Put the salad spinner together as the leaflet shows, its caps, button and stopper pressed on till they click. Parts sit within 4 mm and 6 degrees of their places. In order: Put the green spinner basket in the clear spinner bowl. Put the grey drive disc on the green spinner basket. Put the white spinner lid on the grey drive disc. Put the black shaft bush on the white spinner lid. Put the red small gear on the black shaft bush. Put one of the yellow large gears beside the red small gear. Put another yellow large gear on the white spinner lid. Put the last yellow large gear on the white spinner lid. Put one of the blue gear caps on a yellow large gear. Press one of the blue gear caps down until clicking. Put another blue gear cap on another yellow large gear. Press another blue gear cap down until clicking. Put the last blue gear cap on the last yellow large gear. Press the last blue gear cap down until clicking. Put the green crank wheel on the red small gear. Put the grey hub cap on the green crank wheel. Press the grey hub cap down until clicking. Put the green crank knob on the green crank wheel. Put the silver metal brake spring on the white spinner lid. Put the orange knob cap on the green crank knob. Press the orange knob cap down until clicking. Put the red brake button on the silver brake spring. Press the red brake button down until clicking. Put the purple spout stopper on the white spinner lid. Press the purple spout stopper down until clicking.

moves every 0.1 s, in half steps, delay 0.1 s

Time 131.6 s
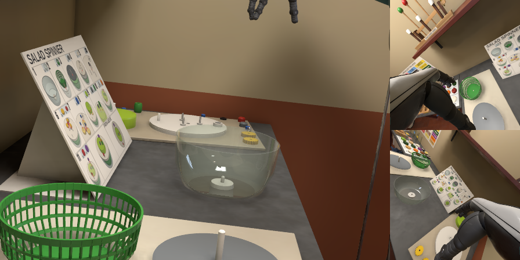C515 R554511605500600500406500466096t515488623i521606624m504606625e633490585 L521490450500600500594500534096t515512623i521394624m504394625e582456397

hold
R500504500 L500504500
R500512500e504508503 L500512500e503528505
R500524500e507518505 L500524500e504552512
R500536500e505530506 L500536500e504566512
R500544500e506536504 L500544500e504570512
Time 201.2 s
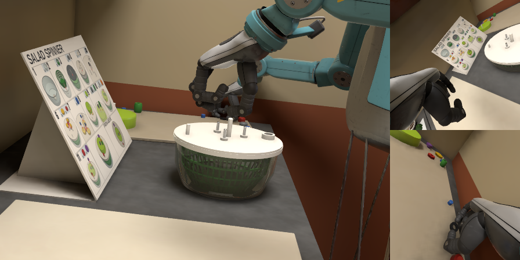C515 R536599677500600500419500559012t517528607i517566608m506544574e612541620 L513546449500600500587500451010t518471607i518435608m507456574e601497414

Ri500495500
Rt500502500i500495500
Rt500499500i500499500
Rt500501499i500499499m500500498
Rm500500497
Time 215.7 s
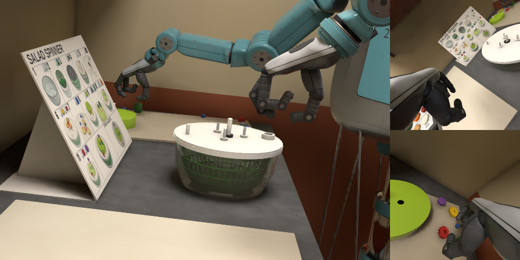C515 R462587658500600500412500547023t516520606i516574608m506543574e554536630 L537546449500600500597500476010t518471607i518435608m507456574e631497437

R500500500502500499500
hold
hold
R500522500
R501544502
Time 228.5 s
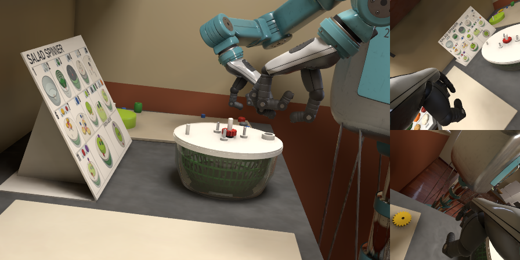C515 R543572586500600500591500459021t517522607i517572608m506543574e561522648 L537546449500600500597500476010t518471607i518435608m507456574e631497438

R526542588502464499500
R525542581500464500500
R522542572501464502500
R514538551501466502500
R508532530502470499500
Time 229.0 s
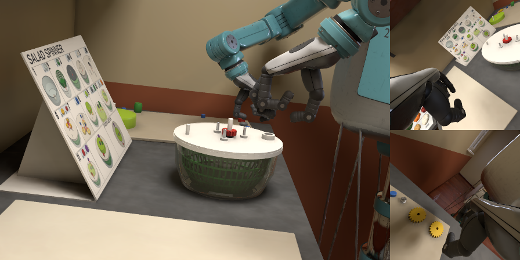C515 R550584609500600500600500494021t517522607i517572608m506543574e570515656 L537545449500600500597500476010t518471607i518435608m507456574e631497438

R503518514502482499500
R502506504
R500500500500498500500
hold
R500500500
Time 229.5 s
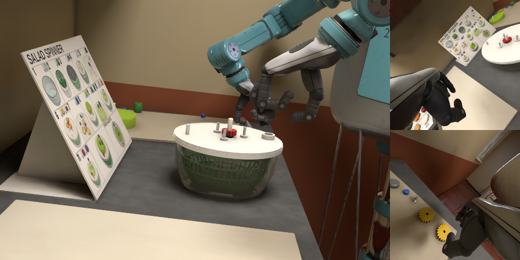C515 R551587612500600500600500505021t517522607i517572608m506543574e569514656 L537545449500600500597500476010t518471607i518435608m507456574e631497438

hold
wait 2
R499522498t499495500i499505500
R499544498t499494500i499506499
R499552498
R502546499501502502500
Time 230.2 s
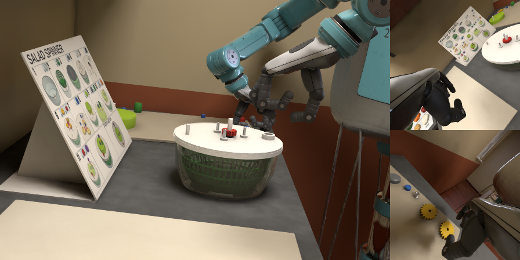C515 R551593612501600500600499505028t516517607i516577607m506543574e568516655 L537546449500600500597500476010t518471607i518435608m507456574e631497438

R502534499i500501500
R500522500
R498512501
hold
hold
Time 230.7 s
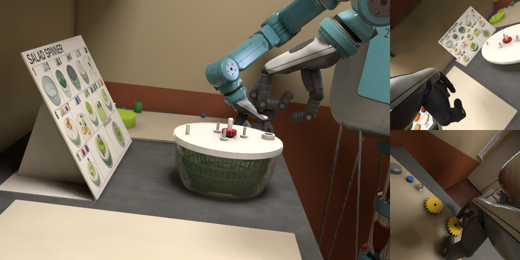C515 R551599612500600501600500504030t516516607i516578607m506543574e568520653 L537545449500600500597500476010t518471607i518435608m507456574e631497438

hold
Rt500505499i500495500
hold
Rt501505500
Rt501503500i501495500
hold
Rt500502500i500495500
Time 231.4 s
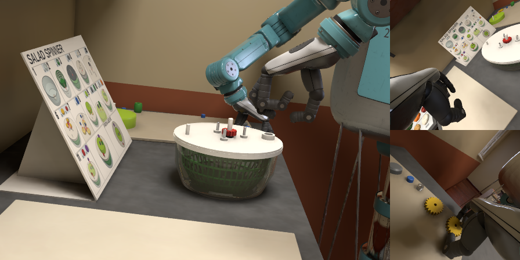C515 R551599612500600501600500504023t516521606i517573607m506543574e568520653 L537546449500600500597500476010t518471607i518435608m507456574e631497438

Rt500499500i500499500
Rt500502499i500498499m500500498
Rt500504498i501496498m500500497
Rm500500497
Rt500506499i501494499m500500497
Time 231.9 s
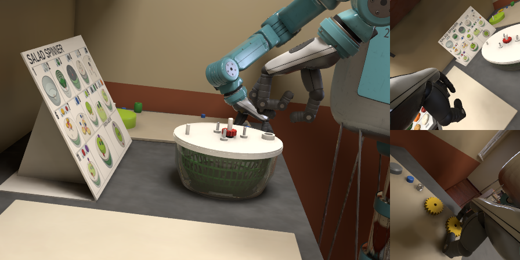C515 R551599612500600501600500504020t517522606i517570607m506544572e568520653 L537546449500600500597500476010t518471607i518435608m507456574e631497438

Rt500505499m500500497
Rm500500497
Ri501494498m500500497
hold
Rm500500497
hold
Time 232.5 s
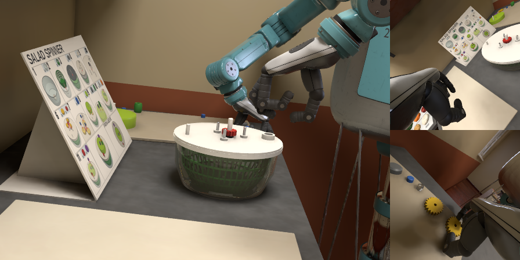C515 R551599612500600501600500504020t517522606i517570608m506544567e568520653 L537546449500600500597500476010t518471607i518435608m507456574e631497438

R500498500m500500497
R500488496
R499476489
R495466476m500501499
R490458458
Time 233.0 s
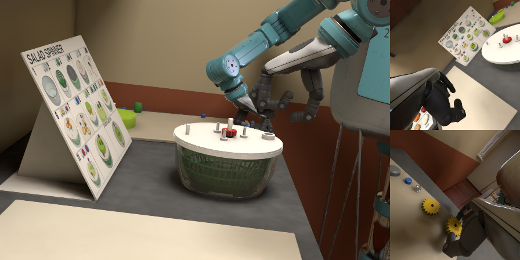C515 R551596611500600501600500504020t517522606i517570608m506544564e567519653 L537546449500600500597500476010t518471607i518435608m507456574e631497438

R485450434500508500500
R485444416499518498500e454502476
R482444406499522498500e449506470
R481446404498524501500
R480448403498526501500
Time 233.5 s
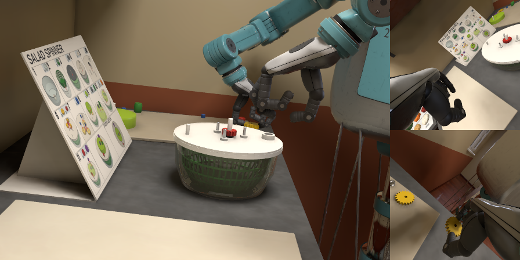C515 R546583591500600501600500493020t517522606i517570608m506545563e558520648 L537546449500600500597500476010t518471607i518435608m507456574e631497438

R479450401499526498500e451516451
R479452401499528498500e450516445
R479452401500528500500
R480454398498528501500
R480456398498528501500
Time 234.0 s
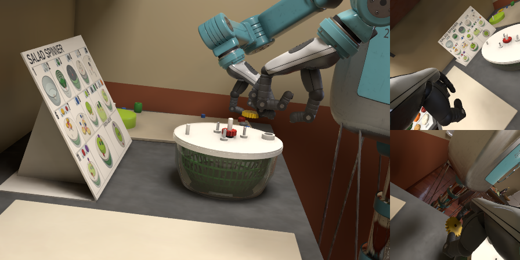C515 R541570565500600501595501469020t517522606i517570608m506545563e547526634 L537546449500600500597500476010t518471607i518435608m507456574e631497438

R479460396497528499500e465520421
R479464396499528498500e461506423
R478470394500528500500
R479478396498526501500
R481496409498526501500
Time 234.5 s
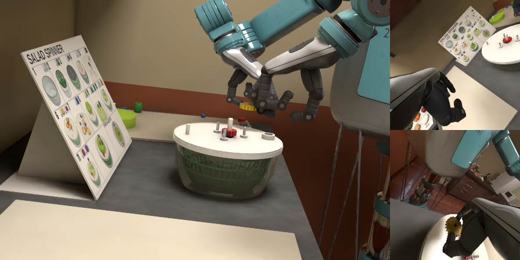C515 R537561541500600501586500449020t517522606i517570608m506545563e537531613 L537545449500600500597500476010t518471607i518435608m507456574e631497438

R485512429498524501500
R491524460498524501500
R496528482498522501500
R497520495
hold
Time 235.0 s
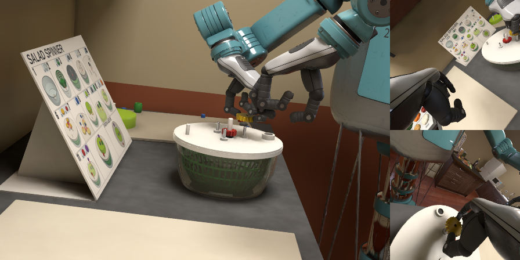C515 R533564525500600501573500431020t517522606i517570608m506545563e537534602 L537546449500600500597500476010t518471607i518435608m507456574e631497438

hold
hold
R501500502
hold
hold
hold
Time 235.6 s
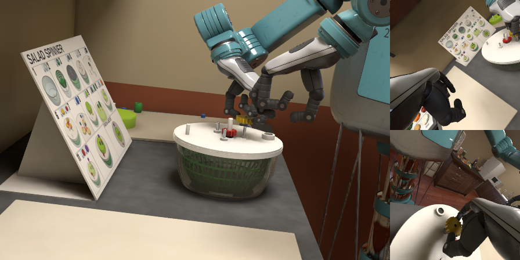C515 R533565525500600500572500430020t517522606i517570608m506545563e538535603 L537546449500600500597500476010t518471607i518435608m507456574e631497438

R500502500500502500500
R500504500500504500500
R500508500500504500500t501505499
R500508500500504500500
R502510499
R500510500
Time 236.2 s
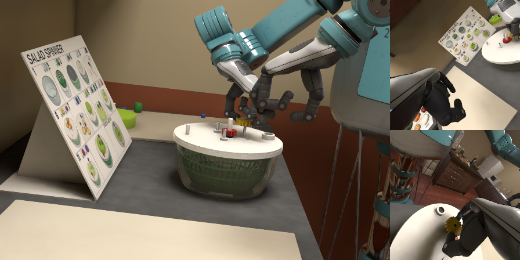C515 R533566525500600500569500428020t517522607i517570608m506545563e539535603 L537546449500600500597500476010t518471607i518435608m507456574e631497438

R500512500
R500510500
R500510500
R500510500
R500510500
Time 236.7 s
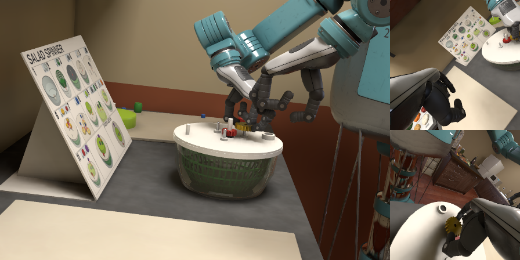C515 R533569525500600500569500428020t517522607i517570608m506545563e539536604 L537546449500600500597500476010t518471607i518435608m507456574e631497438

R500510500
R500512500
R500512500
R500508500
hold
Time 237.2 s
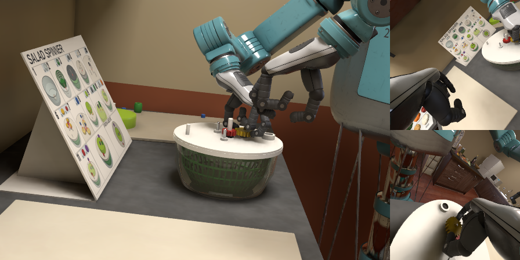C515 R533572525500600500569500428020t517522607i517570608m506545563e540536604 L537546449500600500597500476010t518471607i518435608m507456574e631497438

hold
R500502500t500504499i500495498
Rt500501500i500498500
Rt500499500i500501500
Rt500498500
Rt500498500i500502500
R501500502t500497500i500503500
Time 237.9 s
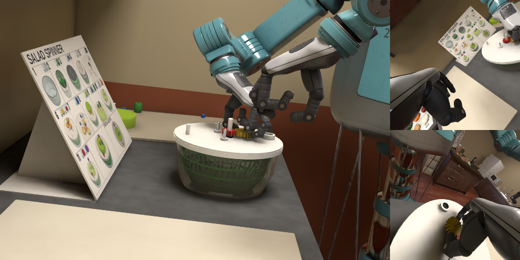C515 R533572525500600500569500428022t517521607i517572608m506545563e540537604 L537546449500600500597500476010t518471607i518435608m507456574e631497438

R501488502t498495501i500506500m500500502
R500474504t499496501i499506500m500499506
R503464519t499497500i499504500m500500506
R508460538500502500500m500500506
R513468570500506500500m500500506
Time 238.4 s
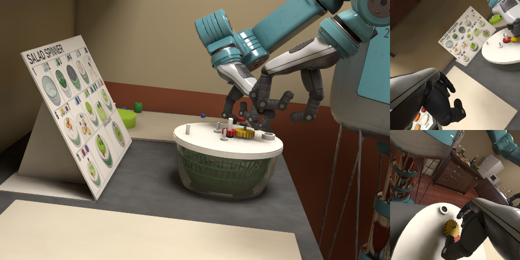C515 R534567528500600500569500428031t516516607i516578608m506544569e539535605 L537546448500600500597500476010t518471607i518435608m507456574e631497438

R516478595500508500500
R519490609500510500500e532466618
R518498612499510498500e544458619
R519504609499510498500e555452614
R519508609502512499500e577472596
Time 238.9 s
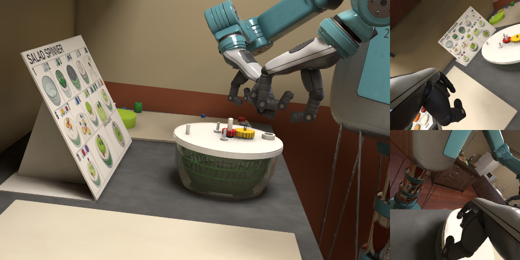C515 R538563553500600499563499422031t516515607i516578608m506544574e546528631 L537546449500600500597500475010t518471607i518435608m507456574e631497438

R519512609502512499500e595490578
R520516611502512499500e609498566
R520518611502514499500
R519518614502514499500
R519522614502514499500
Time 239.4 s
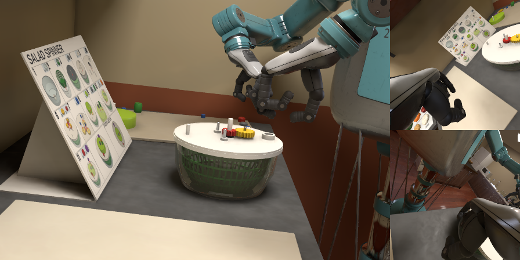C515 R543566581500600499554499416031t516515607i516578608m506544574e570523651 L537546449500600500597500476010t518471607i518435608m507456574e631497438

R520524611502514499500
R519528609504512500500e597500505
R519532609504512498500e588510492
R520538606502514499500e576506491
R520544602502514499500
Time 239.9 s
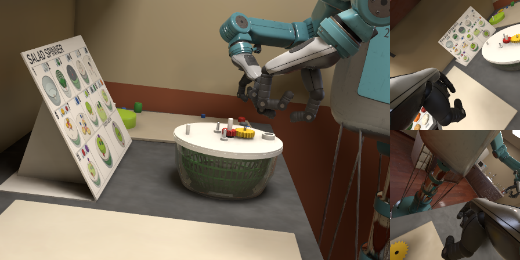C515 R547572610500600500544500410031t516515607i516578608m506544574e596522656 L537545449500600500597500476010t518471607i518435608m507456574e631497438

R518552589502512499500
R514556573502510499500
R510552547502510499500
R505542524500510500500
R502524508
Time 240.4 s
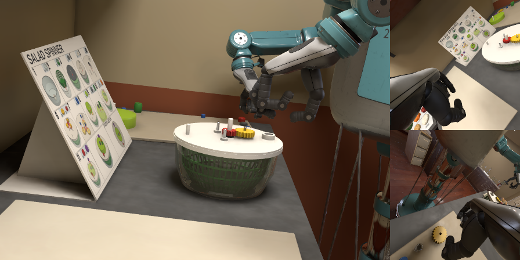C515 R551584628500600500535500406031t516515607i516578608m506544574e607522654 L537545449500600500597500476010t518471607i518435608m507456574e631497437

hold
R500502500502502499500
hold
R500500500500500500500
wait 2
R500522500
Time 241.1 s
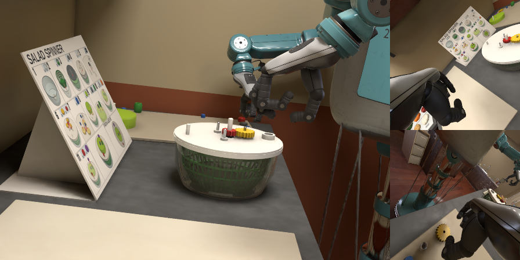C515 R551587629500600500532500405031t516515607i516578608m506544574e607523653 L537546449500600500597500476010t518471607i518435608m507456574e631497437

R500544500
R499552498
R499544498
R500534500
R500524500
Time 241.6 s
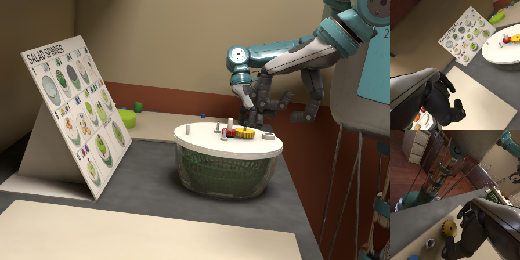C515 R551596629500600500532500405031t516515607i516578608m506544574e606527651 L537546449500600500597500476010t518471607i518435608m507456574e631497437

R500512500
R500504500
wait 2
Rt500505499i500495500
hold
Ri501495500
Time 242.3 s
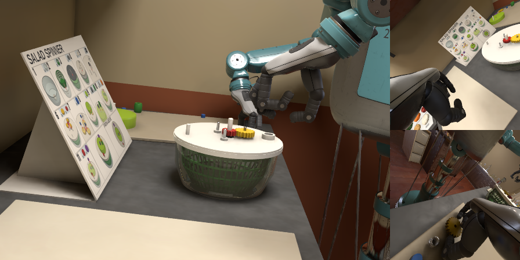C515 R551599629500600500532500405031t516515607i516578608m506544574e605528651 L537546449500600500597500476010t518471607i518435608m507456574e631497437

Rt501504500i501495500
Ri501495500
Ri501495500
Rt500499500i500499499
Rt499501499i500497498m500500499
